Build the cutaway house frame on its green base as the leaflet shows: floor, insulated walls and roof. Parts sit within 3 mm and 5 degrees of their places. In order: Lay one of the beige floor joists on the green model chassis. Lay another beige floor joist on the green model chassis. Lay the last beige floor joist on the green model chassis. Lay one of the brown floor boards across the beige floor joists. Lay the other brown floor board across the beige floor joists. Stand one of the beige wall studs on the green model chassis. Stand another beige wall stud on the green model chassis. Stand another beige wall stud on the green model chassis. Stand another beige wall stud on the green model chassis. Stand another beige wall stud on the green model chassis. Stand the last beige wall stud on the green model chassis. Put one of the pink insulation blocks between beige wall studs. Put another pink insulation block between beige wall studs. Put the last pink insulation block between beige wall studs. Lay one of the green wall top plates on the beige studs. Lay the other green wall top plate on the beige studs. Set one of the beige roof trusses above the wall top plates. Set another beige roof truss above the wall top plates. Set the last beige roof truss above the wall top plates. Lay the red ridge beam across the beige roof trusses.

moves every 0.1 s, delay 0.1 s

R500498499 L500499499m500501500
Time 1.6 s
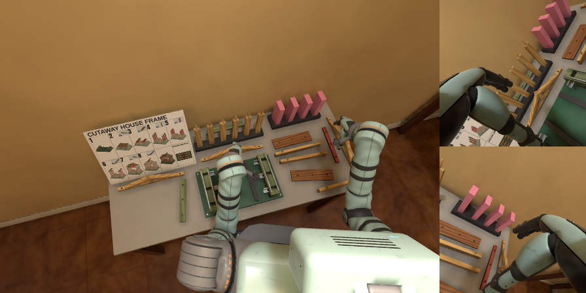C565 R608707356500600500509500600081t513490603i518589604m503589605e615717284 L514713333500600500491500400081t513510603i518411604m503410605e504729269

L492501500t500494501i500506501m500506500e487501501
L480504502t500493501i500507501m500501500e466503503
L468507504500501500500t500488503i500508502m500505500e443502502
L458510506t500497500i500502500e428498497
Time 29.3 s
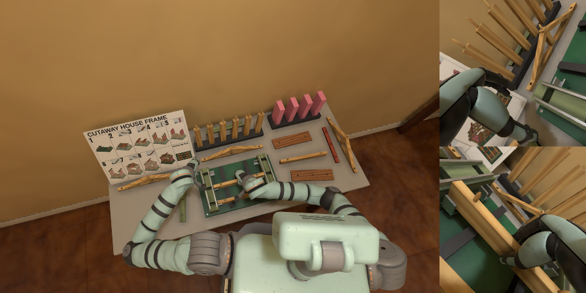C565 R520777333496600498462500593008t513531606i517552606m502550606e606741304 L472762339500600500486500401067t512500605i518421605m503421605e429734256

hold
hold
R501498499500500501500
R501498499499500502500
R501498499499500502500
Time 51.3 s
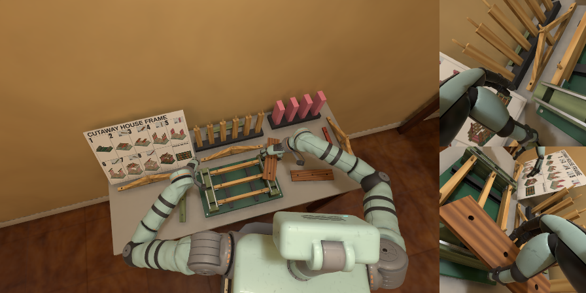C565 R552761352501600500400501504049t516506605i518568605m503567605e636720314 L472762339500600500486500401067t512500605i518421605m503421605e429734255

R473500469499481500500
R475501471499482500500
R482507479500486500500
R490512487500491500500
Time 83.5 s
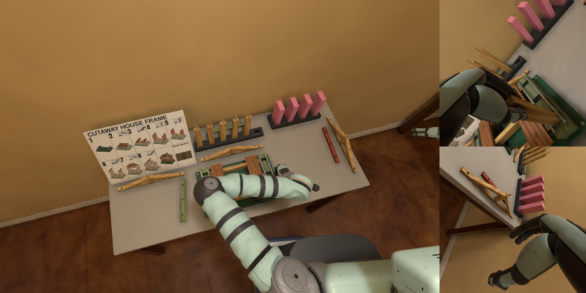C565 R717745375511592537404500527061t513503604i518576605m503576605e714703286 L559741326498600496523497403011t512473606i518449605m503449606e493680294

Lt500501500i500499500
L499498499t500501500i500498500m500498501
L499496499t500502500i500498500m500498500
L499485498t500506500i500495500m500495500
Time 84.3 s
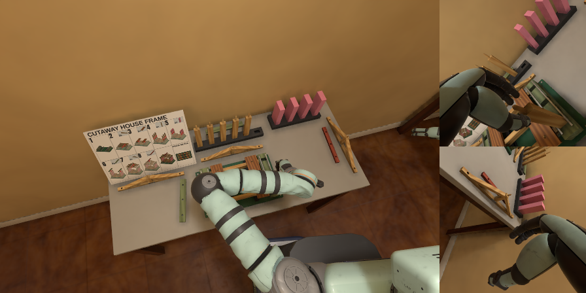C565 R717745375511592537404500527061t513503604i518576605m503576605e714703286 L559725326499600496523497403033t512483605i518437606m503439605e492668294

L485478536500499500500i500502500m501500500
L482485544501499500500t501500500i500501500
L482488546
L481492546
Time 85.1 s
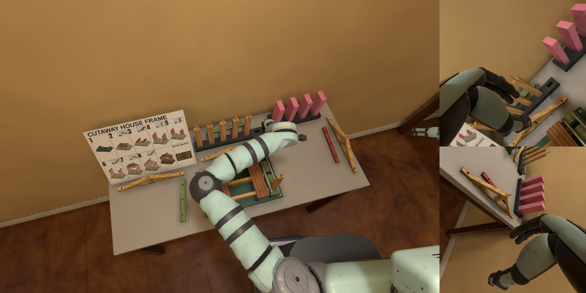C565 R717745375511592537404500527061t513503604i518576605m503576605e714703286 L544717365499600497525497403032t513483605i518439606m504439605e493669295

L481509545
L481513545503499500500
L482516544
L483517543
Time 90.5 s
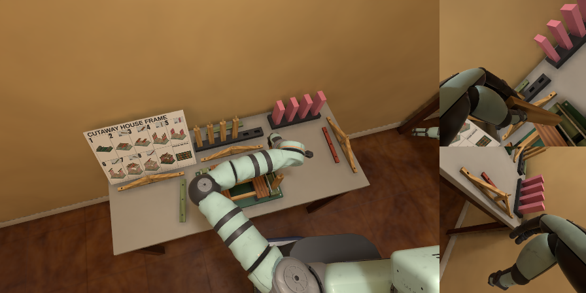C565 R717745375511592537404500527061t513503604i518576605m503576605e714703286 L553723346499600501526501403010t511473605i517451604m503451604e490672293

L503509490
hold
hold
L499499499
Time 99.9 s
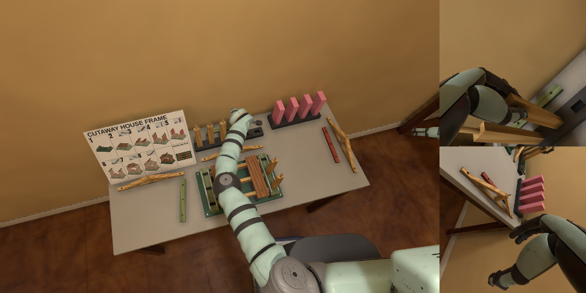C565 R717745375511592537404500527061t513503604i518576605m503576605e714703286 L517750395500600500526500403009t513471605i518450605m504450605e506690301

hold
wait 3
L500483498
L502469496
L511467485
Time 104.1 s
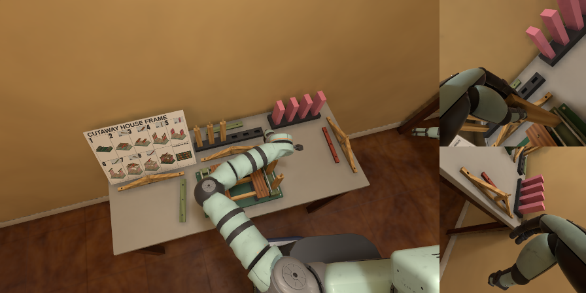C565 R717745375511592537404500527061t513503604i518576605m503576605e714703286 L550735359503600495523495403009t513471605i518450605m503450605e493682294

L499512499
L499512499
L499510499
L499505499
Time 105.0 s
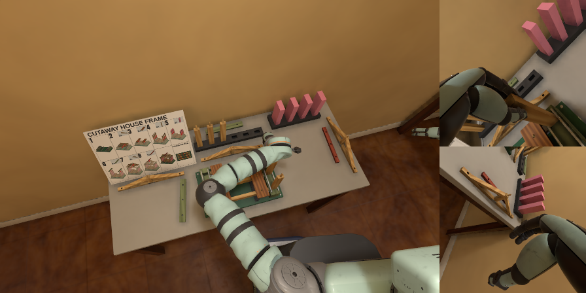C565 R717745375511592537404500527061t513503604i518576605m503576605e714703286 L550742360503600496523495403010t512472606i518449605m503449606e494685294

L499498499m500500499
Lt501501500i500498500m500498499
L499496499t500502500i500497500m500497500
L499486498t500506499i500494500m500494500
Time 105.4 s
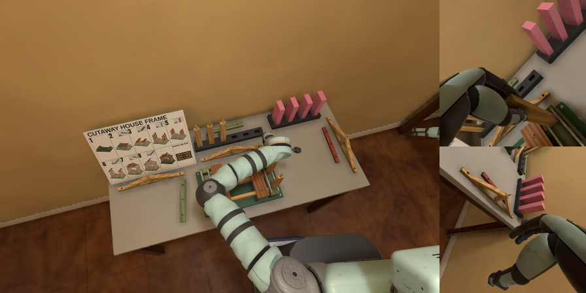C565 R717745375511592537404500527061t513503604i518576605m503576605e714703286 L550741360503600495523495403014t512474606i518447605m503448605e494685294

L499473498t500510499i500490500m500490500
L499461499i500492500m500493500
L496457501t500505499i500497500
L481471511
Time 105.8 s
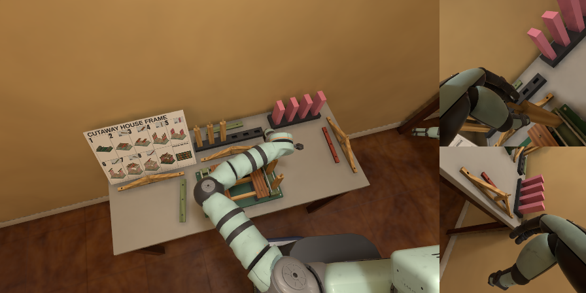C565 R717745375511592537404500527061t513503604i518576605m503576605e714703286 L549728360503600496523495403031t512482605i518438605m503439605e492677294

L466488521501499501500i500501500
L459497526
L458501527501499500500
L457502527502499501500
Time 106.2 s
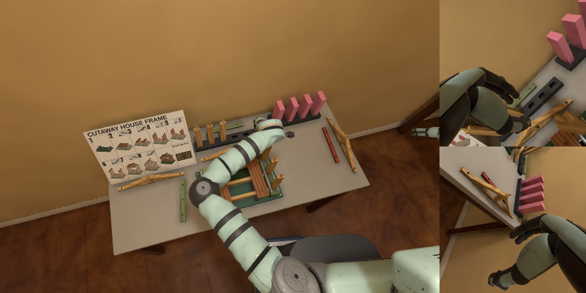C565 R717745375511592537404500527061t513503604i518576605m503576605e714703286 L537723368502600496524496403032t512483604i518439605m503439605e489676292

L458502526
L459503526502499501500
L459505526502499501500
L458506526502499501500
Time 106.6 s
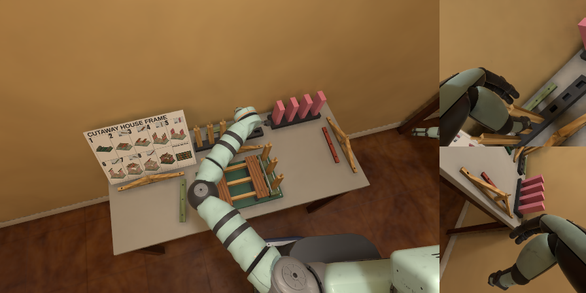C565 R717745375511592537404500527061t513503604i518576605m503576605e714703286 L516725382501600498525497403032t512483604i518439605m503439605e490678292

L461507524503499501500
L474514515
L489519506e508508505
L497513501
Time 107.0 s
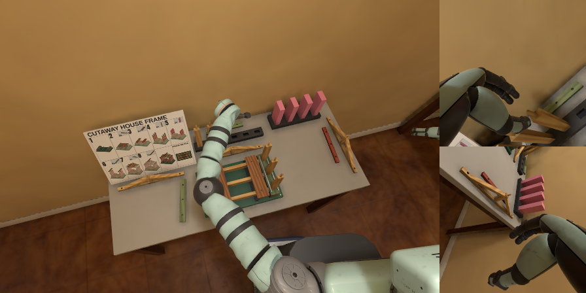C565 R717745375511592537404501527061t513503604i518576605m503576605e714703286 L503730390501600499526499403032t512483604i518439605m503439605e493681294

hold
hold
hold
hold
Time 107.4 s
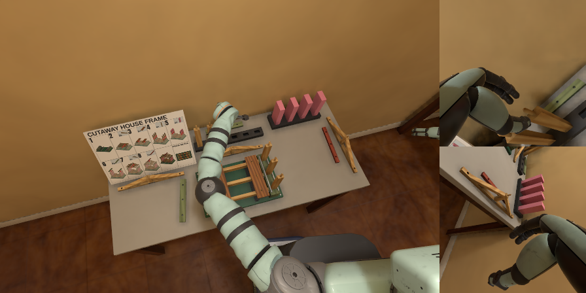C565 R717745375511592537404500527061t513503604i518576605m503576605e714703286 L502733391500600500526500403032t512483604i518439605m503439605e494682295

hold
Le504510501
Le506519500
Le508522500
L500499499e510522501
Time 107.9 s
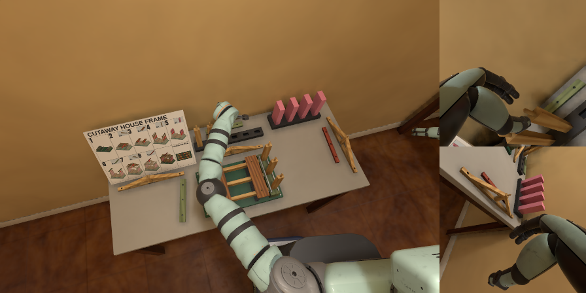C565 R717745375511592537404500527061t513503604i518576605m503576605e714702286 L502733391501600500526500403032t512483604i518439605m503439605e495688294

Le512521501
Le514521501
Le515520502
L499499498e512514502
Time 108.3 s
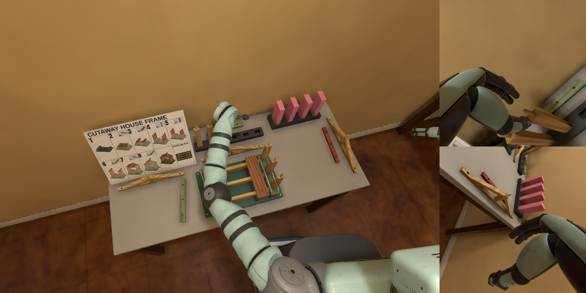C565 R717745375511592537404500527061t513503604i518576605m503576605e714702286 L502733391501600500526500403032t512483604i518439605m503439605e499695294

Le507506502
hold
hold
hold
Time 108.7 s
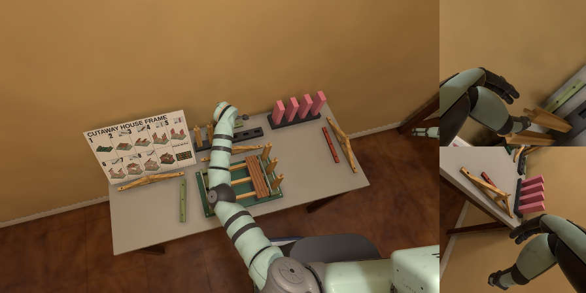C565 R717745375511592537404500527061t513503604i518576605m503576605e714703286 L502733391500600500526500403032t512483604i518439605m503439605e502699295

L500508499
L500518498
L500525498
L500528499500500501500
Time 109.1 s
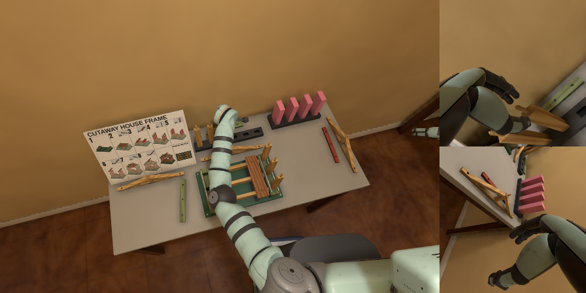C565 R717745375511592537404500527061t513503604i518576605m503576605e714703286 L502739391500600500526500403032t512483604i518439605m503439605e502701294

L500525499
L500520498
L499510498
hold
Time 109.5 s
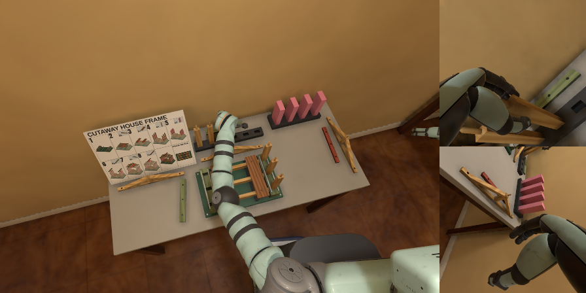C565 R717745375511592537404500527061t513503604i518576605m503576605e714703286 L502750391500600500526500403032t512483604i518439605m503439605e505704294

hold
Lt501494500i500506500m500507500
Lt501487501i500508501m500509501
Li500508500m500509500
Lt501489500i500507500m500506500
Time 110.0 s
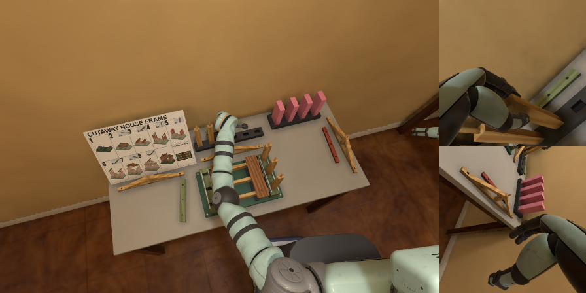C565 R717745375511592537404500527061t513503604i518576605m503576605e714703286 L502750391499600500526500403015t513474605i518446606m503447606e505705294

Li500504499
Lt501492498i500504499m500504499
Lt501488497i500505498m500505499
Lt501484495i500507498m501506498
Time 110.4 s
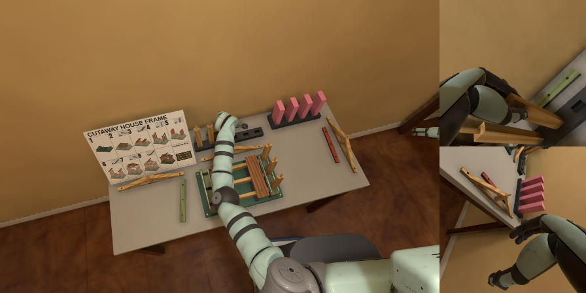C565 R717745375511592537404500527061t513503604i518576605m503576605e714703286 L502750391499600500526500403010t514471605i518448606m503449606e505705294

Lt501480493i500509497m501507498
Lt500479493i499511497m501508497
Lt500479492i499513496m500509496
hold
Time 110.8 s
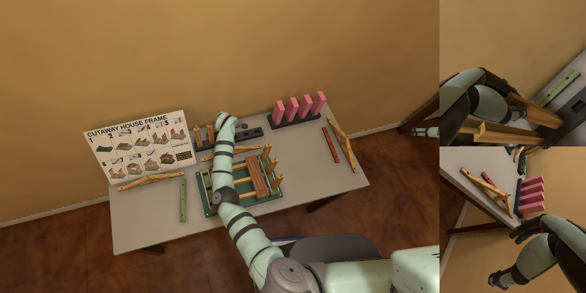C565 R717745375511592537404500527061t513503604i518576605m503576605e714703286 L502750391499600500526500403009t514469605i518448606m504448606e505705294

L500497498
L500487498
L499475497
L497468486
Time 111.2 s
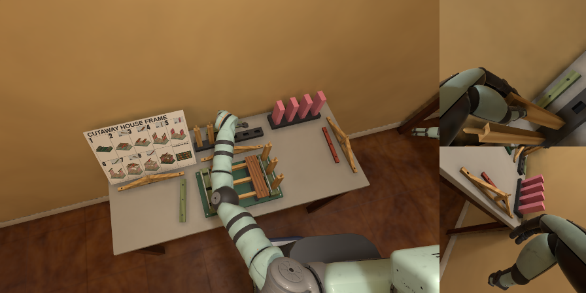C565 R717745375511592537404500527061t513503604i518576605m503576605e714703286 L503745390499600500526500403009t513469605i518448606m503449606e503704293

L495467473
L494471463
L493476457e470504471
L492479455
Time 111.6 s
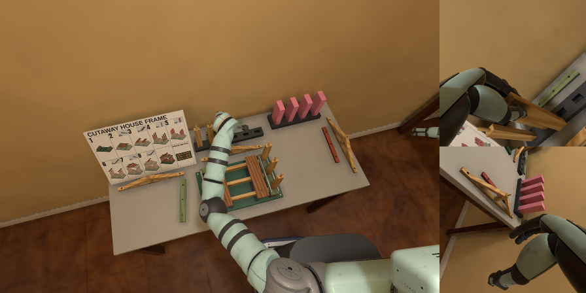C565 R717745375511592537404500527061t513503604i518576605m503576605e714703286 L501733378499600501526501404009t513469605i518448606m503449606e495706286

L492480454
L493481453
L493484452
L492487452
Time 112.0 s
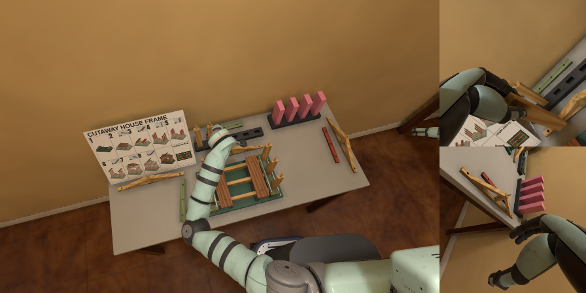C565 R717745375511592537404500527061t513503604i518576605m503576605e714703286 L498724355499600501526502404009t513469605i518448606m503449606e479705266

L492490451
L492493450
L492495450e484491456
L492499450e488492454
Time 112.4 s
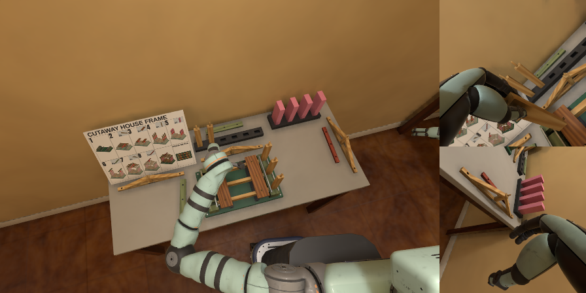C565 R717745375511592537404500527061t513503604i518576605m503576605e714703286 L495721334499600501526502403009t513469605i518448606m503449606e471701247

L492502450e492494452
L493503451e497498451
L493504453e502501453
L495509465e505507463
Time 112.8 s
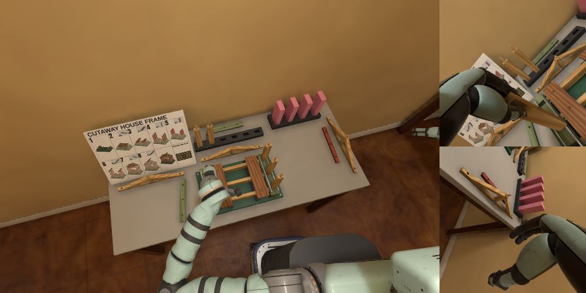C565 R717745375511592537404500527061t513503604i518576605m503576605e714702286 L492723313499600501526501403009t513469605i518448606m503449606e470701224

L497514479e507511478
L498510491
hold
hold
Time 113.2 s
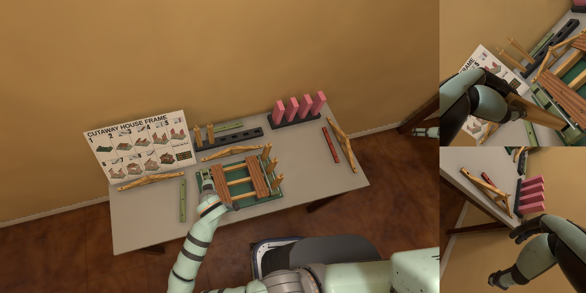C565 R717745375511592537404501527061t513503604i518576605m503576605e714703286 L491727307500600500526500403009t513469605i518448606m503449606e472704218

hold
hold
L500504497501502500500
L500509496502504501500
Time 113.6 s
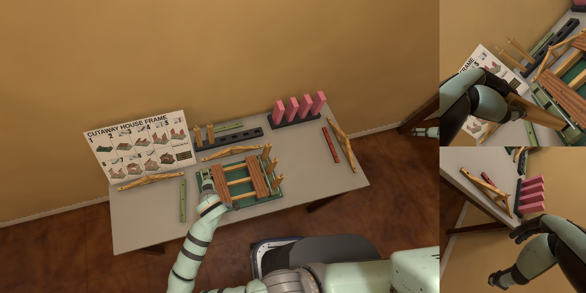C565 R717745375511592537404500527061t513503604i518576605m503576605e714703286 L491728307500600501525501403009t513469605i518448606m503449606e472705217

L499507497502503501500
hold
L500499499
hold
hold
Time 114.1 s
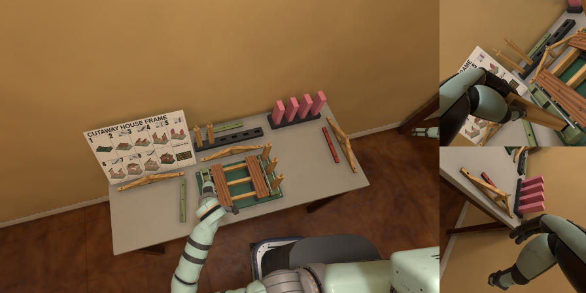C565 R717745375511592537404500527061t513503604i518576605m503576605e714703286 L491730307499600502522503403009t513469605i518448606m503449606e474708215

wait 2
L500501499
L501504500
L500506500
L500506499
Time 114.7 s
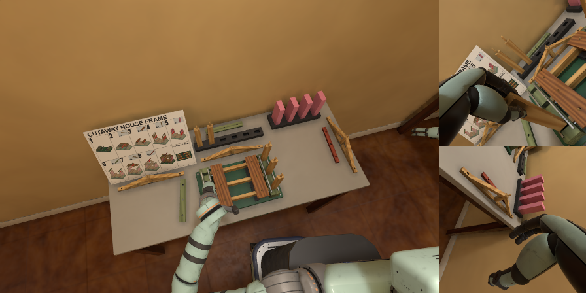C565 R717745375511592537404500527061t513503604i518576605m503576605e714703286 L491732307499600502522503403009t513469605i518448606m503449606e474708215

L500507499
L500507499
L500504499
hold
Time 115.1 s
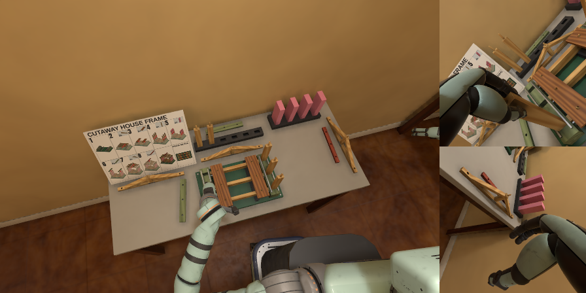C565 R717745375511592537404500527061t513503604i518576605m503576605e714703286 L491735307499600502522502403009t513469605i518448606m503449606e476711215

hold
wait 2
L500505499
L500512499
L500512499e509512496
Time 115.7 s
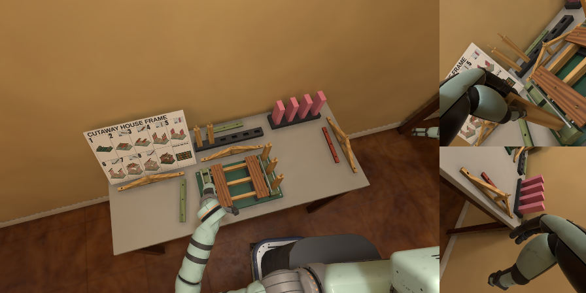C565 R717745375511592537404500527061t513503604i518576605m503576605e714703286 L492737307499600502522503403009t513469605i518448606m503449606e476712214

L499510499e508510497
L499505499
hold
hold
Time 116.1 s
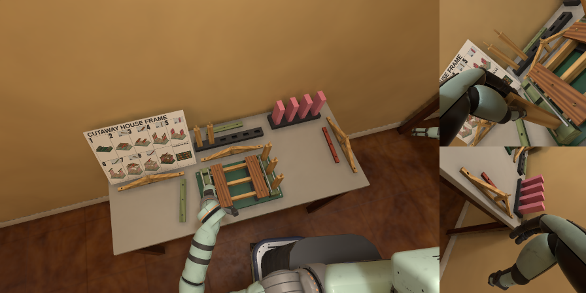C565 R717745375511592537404500527061t513503604i518576605m503576605e714702286 L491741307499600502522503403009t513469605i518448606m503449606e479715213

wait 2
L500499499t499499500i500501500m500501500
L500500498t501500500i500501500m500501500
Lt500501500i500499500m500499500
L500498499i500499500m500498500
Lt500501499i500497499m500497499
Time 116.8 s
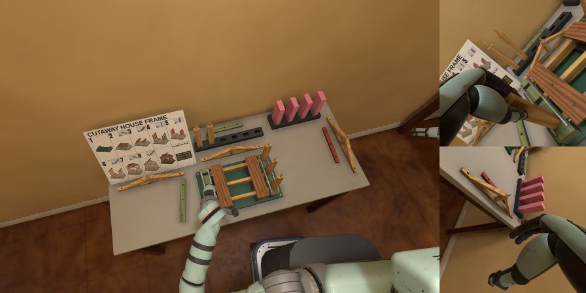C565 R717745375511592537404500527061t513503604i518576605m503576605e714702286 L491741307499600502522503403012t513472606i518447606m503447606e479715213

L499497499t500502499i500497499m500497499
L499486499t500510499i500493499m500493499
L500472499t500512500i500491500m500491500
L500461500t500509500i500495500m500494500
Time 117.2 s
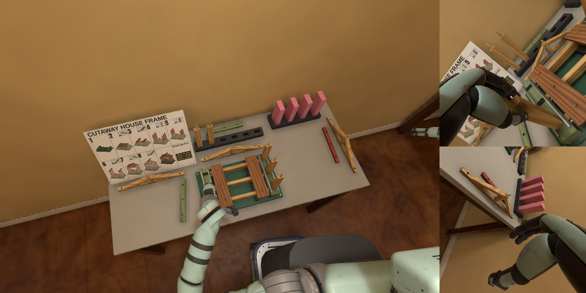C565 R717745375511592537404500527061t513503604i518576605m503576605e714702286 L491737307499600502522503403022t513476605i518442605m503442605e478714214

L500455505m500498500
L499465522
L498479540e488482546
L498486548500499499500e494489552
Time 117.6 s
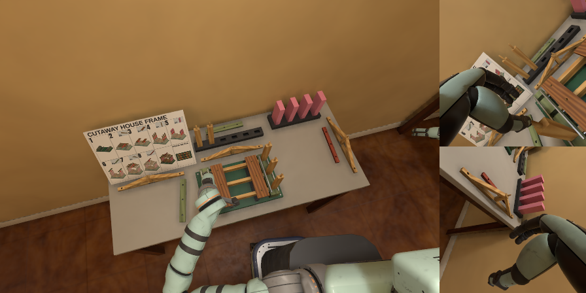C565 R717745375511592537404501527061t513503604i518576605m503576605e714702286 L491721317499600502522502403032t513483605i518438605m503438606e469699228

L498487550500499499500e500493553
L499490550e505498550
L499493549501500500500e511503549
L499498549501499500500e516508548
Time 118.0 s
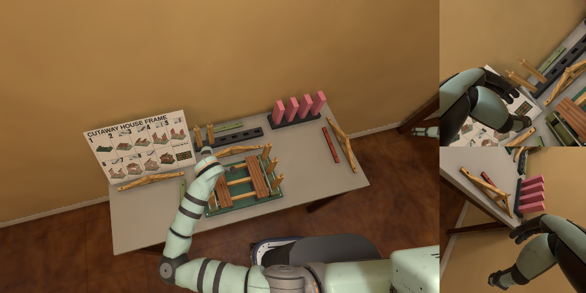C565 R717745375511592537404501527061t513503604i518576605m503576605e714702286 L490717339500600501524501403032t513483605i518438605m503438606e470697250

L499502550e520509547
L499505551e523508545
L500508550501500500500e525506543
L500513548
